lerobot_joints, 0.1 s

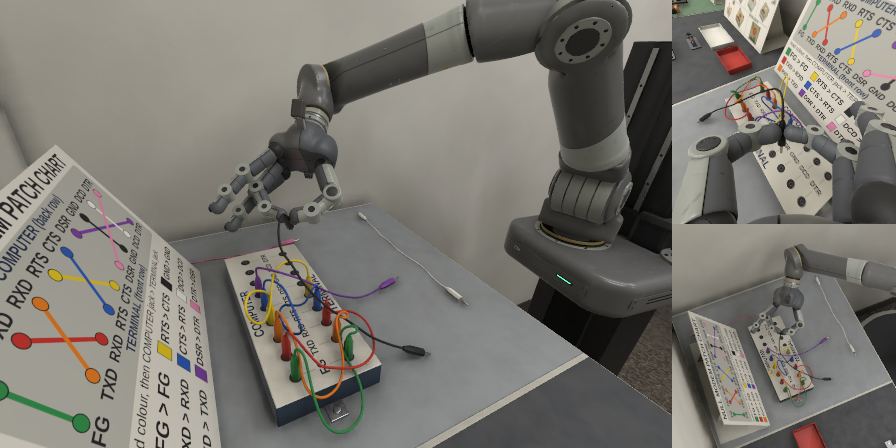R joints -23 37 -59 93 51 109 -62, 703 22 983, 39 72 -58, 89 -46 2, 2, tips 0 -16 158, 30 95 176, 0 10 160, -30 95 176. Torso joints 571. Base. Camera 766 479 1213, -26 -85 -46, -96 29 1
{"j1.pos": -23.2, "j2.pos": 37.4, "j3.pos": -59.2, "j4.pos": 93.0, "j5.pos": 50.9, "j6.pos": 108.6, "j7.pos": -61.6, "grip.pos": 2, "thumb_x.pos": 0.0, "thumb_y.pos": -15.5, "thumb_z.pos": 158.0, "index_x.pos": 30.3, "index_y.pos": 95.5, "index_z.pos": 175.8, "middle_x.pos": 0.0, "middle_y.pos": 10.1, "middle_z.pos": 160.5, "ring_x.pos": -30.3, "ring_y.pos": 95.4, "ring_z.pos": 175.8, "t1.pos": 571.1, "forward.pos": 0.0, "left.pos": 0.0, "turn_left.pos": 0.0}

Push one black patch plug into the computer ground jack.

{"j1.pos": -16.0, "j2.pos": 44.9, "j3.pos": -52.5, "j4.pos": 90.3, "j5.pos": 60.1, "j6.pos": 111.0, "j7.pos": -67.7, "grip.pos": 0, "thumb_x.pos": 0.0, "thumb_y.pos": -3.7, "thumb_z.pos": 150.9, "index_x.pos": 30.3, "index_y.pos": 95.1, "index_z.pos": 175.9, "middle_x.pos": 0.0, "middle_y.pos": -8.8, "middle_z.pos": 148.5, "ring_x.pos": -30.3, "ring_y.pos": 95.0, "ring_z.pos": 176.0, "t1.pos": 570.2, "forward.pos": 0.0, "left.pos": 0.0, "turn_left.pos": 0.0}
